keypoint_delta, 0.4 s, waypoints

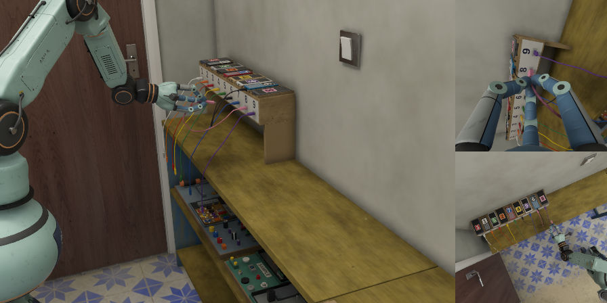R -107 460 1589, 91 28 30, -35 91 21, 0, tips 0 -8 146, 9 3 148, -6 2 147. Base. Camera 1460, -2 37 93, 100 5 0

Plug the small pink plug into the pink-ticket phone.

R571515510502457513511460506t500505497i489495494m509496494
